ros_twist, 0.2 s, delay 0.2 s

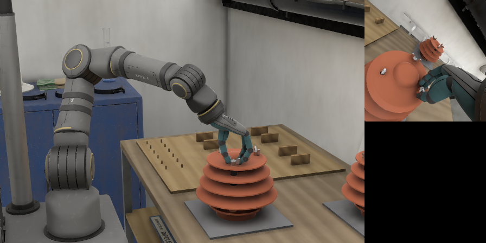R 428 -123 167, 0 0 -100, 95 -30 0, 14, tips 10 26 104, 20 52 105, 6 54 105. Base. Camera -31 -1295 628, 26 92 -28, 96 -28 -1

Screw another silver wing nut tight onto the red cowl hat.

twist: {linear: {x: 0.003, y: -0.002, z: 0.000}, angular: {x: 0.00, y: -0.02, z: -1.26}}
gripper: {position: 0.000}
thumb: {thumb_x: -0.005, thumb_y: -0.003, thumb_z: -0.003}
index: {index_x: 0.000, index_y: 0.000, index_z: 0.000}
middle: {middle_x: 0.000, middle_y: 0.000, middle_z: 0.000}
cmd_vel: {linear: {x: 0.000, y: 0.000}, angular: {z: 0.00}}
